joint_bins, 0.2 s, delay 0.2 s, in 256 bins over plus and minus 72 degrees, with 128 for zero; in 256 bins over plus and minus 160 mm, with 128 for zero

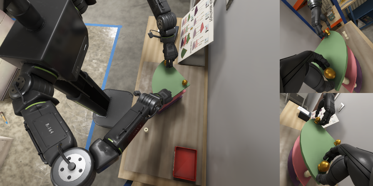R joints 101 44 -119 109 77 -32 20, 504 -95 261, -1 -2 -100, 61 80 -2, 39, tips 14 13 104, 20 65 105, 5 65 105, -8 34 50, -19 34 45. L joints 96 48 -114 104 100 -35 -17, 506 120 262, 0 2 -100, -41 91 2, 37, tips 11 -16 104, 21 -65 105, 5 -65 105, -8 -34 51, -18 -34 45. Torso joints 925. Base. Camera 491 -308 941, -14 32 -94, 98 17 -8

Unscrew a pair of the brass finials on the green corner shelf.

124 121 132 129 123 104 157 97 128 131 128 128 127 128 129 127 128 128 128 129 129 127 130 126 119 132 114 133 106 99 94 128 125 128 128 130 128 128 129 128 128 129 130 128 128 128 128 128 128 128
